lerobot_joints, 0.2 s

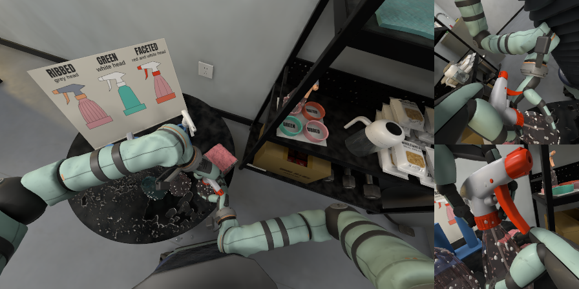R joints 44 39 -81 115 100 100 -43, 445 -56 68, 60 63 -50, 72 -69 0, 59, tips 13 5 105, 18 75 106, 3 78 105. L joints 77 33 -60 107 96 -78 -7, 443 -58 151, -2 1 -100, 31 95 0, 26, tips 13 -18 104, 17 -57 105, 3 -57 105. Torso joints 11. Base. Head -12 34. Camera 334 -18 636, 41 -17 -90, -17 -98 10
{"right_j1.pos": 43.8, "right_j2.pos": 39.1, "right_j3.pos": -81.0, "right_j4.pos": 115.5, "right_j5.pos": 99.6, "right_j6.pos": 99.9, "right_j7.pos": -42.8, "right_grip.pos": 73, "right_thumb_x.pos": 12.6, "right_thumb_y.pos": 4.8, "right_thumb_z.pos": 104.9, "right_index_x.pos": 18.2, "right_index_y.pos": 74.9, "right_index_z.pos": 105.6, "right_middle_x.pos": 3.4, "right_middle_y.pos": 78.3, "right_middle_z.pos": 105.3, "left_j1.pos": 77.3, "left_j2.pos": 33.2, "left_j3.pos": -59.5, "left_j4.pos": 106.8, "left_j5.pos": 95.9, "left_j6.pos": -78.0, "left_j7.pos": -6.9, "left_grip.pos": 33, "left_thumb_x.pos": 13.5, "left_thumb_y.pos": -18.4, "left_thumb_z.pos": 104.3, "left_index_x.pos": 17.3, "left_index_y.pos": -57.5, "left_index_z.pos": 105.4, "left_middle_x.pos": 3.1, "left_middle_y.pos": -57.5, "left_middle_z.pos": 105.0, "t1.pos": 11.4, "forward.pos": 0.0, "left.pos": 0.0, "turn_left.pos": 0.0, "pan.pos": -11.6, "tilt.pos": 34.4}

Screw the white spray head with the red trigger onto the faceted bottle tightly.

{"right_j1.pos": 50.7, "right_j2.pos": 49.1, "right_j3.pos": -87.2, "right_j4.pos": 117.9, "right_j5.pos": 107.7, "right_j6.pos": 81.2, "right_j7.pos": -31.7, "right_grip.pos": 56, "right_thumb_x.pos": 11.7, "right_thumb_y.pos": 29.8, "right_thumb_z.pos": 101.9, "right_index_x.pos": 17.0, "right_index_y.pos": 58.3, "right_index_z.pos": 104.6, "right_middle_x.pos": 3.5, "right_middle_y.pos": 69.3, "right_middle_z.pos": 104.3, "left_j1.pos": 82.8, "left_j2.pos": 29.1, "left_j3.pos": -61.7, "left_j4.pos": 96.0, "left_j5.pos": 114.7, "left_j6.pos": -88.2, "left_j7.pos": -30.8, "left_grip.pos": 14, "left_thumb_x.pos": 14.2, "left_thumb_y.pos": -45.4, "left_thumb_z.pos": 95.2, "left_index_x.pos": 16.8, "left_index_y.pos": -39.5, "left_index_z.pos": 99.5, "left_middle_x.pos": 3.7, "left_middle_y.pos": -48.1, "left_middle_z.pos": 101.8, "t1.pos": 11.6, "forward.pos": 0.0, "left.pos": 0.1, "turn_left.pos": 0.0, "pan.pos": -11.6, "tilt.pos": 34.4}
